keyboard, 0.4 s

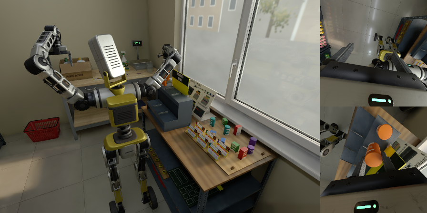R 61 458 1524, 1 100 0, 38 0 92, 45. L -651 290 1112, 0 100 0, 91 0 42, 110. Base. Camera 874, 0 48 88, 100 0 0

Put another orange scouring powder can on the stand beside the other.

R> d1 f41 x11
